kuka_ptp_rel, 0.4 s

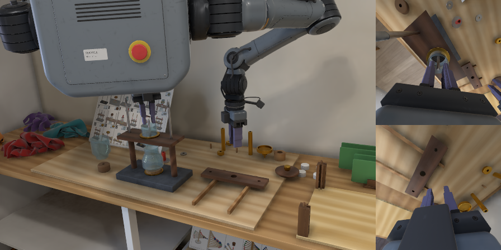R joints 87 64 -122 127 -62 -21 44, 300 -299 141, -1 1 -100, 97 25 -1, 28. L joints 103 6 -114 119 -64 2 36, 315 0 237, -1 0 -100, 27 -96 0, 20. Torso joints 590. Base. Camera -848 -170 611, 94 3 -33, 1 -100 -7

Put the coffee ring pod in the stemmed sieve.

R: PTP_REL {A1 0.01, A2 0.03, A3 0.00, A4 0.05, A5 -0.03, A6 0.00, A7 0.03}
L: PTP_REL {A1 3.99, A2 5.19, A3 3.26, A4 6.06, A5 -2.27, A6 3.29, A7 1.25}
